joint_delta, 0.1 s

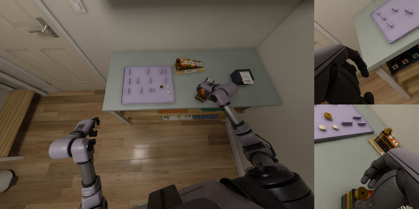R joints -6 41 109 38 -63 3, 462 -433 87, -1 -2 -100, 99 16 -1, 31, tips 15 24 124, 23 70 125, 5 69 125, -11 40 66, -27 38 59. L joints -7 17 133 18 -87 4, 409 299 146, 0 0 -100, -99 15 0, 15, tips 15 -25 109, 23 -67 109, 5 -43 74, -11 -40 66, -27 -38 59. Torso joints 557. Base. Head -17 69. Camera 213 -16 784, 34 -11 -93, -29 -96 0

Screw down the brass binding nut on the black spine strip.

R555560425778466141500t500499500i501500500m500500500r500500500l500500500 L500501500500500500501t500500500i501500500m500500500r500500500l500500500 B500500500 E501500
